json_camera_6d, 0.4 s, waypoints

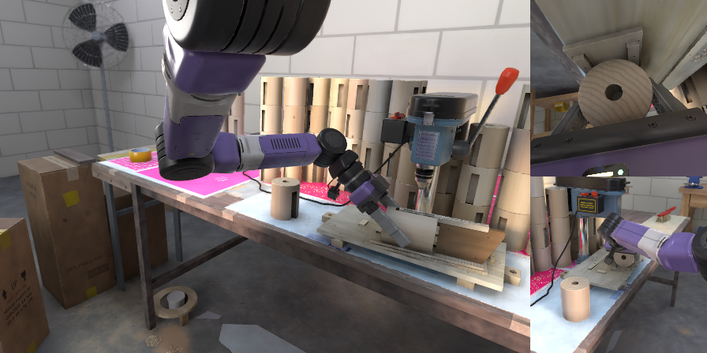R 317 125 741, 65 74 -17, 50 -25 83, 82. Camera 370, 2 -95 -30
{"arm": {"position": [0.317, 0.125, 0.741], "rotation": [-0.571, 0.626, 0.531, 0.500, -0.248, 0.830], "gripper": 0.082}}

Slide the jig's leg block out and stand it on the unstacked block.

{"arm": {"position": [0.237, 0.105, 0.785], "rotation": [-0.585, 0.605, 0.540, 0.503, -0.252, 0.827], "gripper": 0.072}}
